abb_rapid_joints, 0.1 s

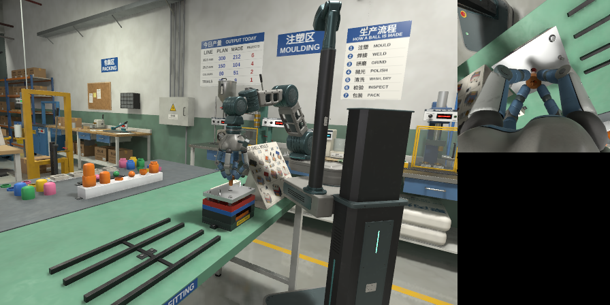R joints -27 -87 30 79 0 71 57, 21 483 981, 0 0 -100, 54 84 0, 26, tips 0 -22 157, 22 0 157, 0 23 157, -24 0 157. Torso joints 582. Base. Camera -894 746 1207, 95 -26 -15, -26 -97 5
MoveAbsJ [-27.4,-87.3,30.3,78.6,0.2,70.9,57.3], vmax, fine, tool0;
g_MoveTo 25.8;
Set_thumb [0.0,-21.7,157.2];
Set_index [21.5,0.0,157.0];
Set_middle [0.0,23.1,157.5];
Set_ring [-23.6,0.0,157.0];
Set_torso [581.9];
Set_base [0.0,0.0,0.0];

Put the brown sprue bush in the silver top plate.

MoveAbsJ [-27.2,-87.4,30.6,78.8,0.1,70.3,57.4], vmax, fine, tool0;
g_MoveTo 10.8;
Set_thumb [0.0,-9.2,151.5];
Set_index [4.5,0.0,148.9];
Set_middle [0.0,4.1,148.1];
Set_ring [-6.7,0.0,149.1];
Set_base [-0.1,0.0,0.0];
